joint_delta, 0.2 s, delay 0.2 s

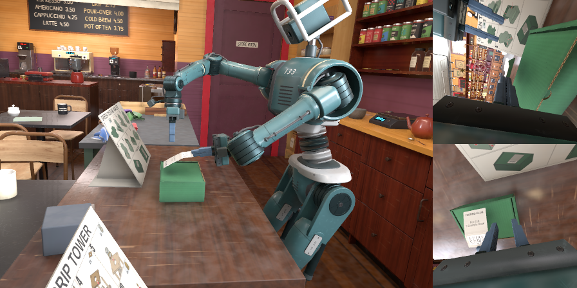R joints 103 30 -114 90 106 -67 55, 502 -117 174, 1 12 -99, -1 -99 -12, 30. L joints 58 9 -111 111 -26 -109 13, 421 -20 143, 99 0 -15, -15 0 -99, 0. Torso joints 430. Base. Camera 551 1128 462, -17 -96 -24, -98 16 6

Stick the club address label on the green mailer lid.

L465464528451478520473499 B500500500
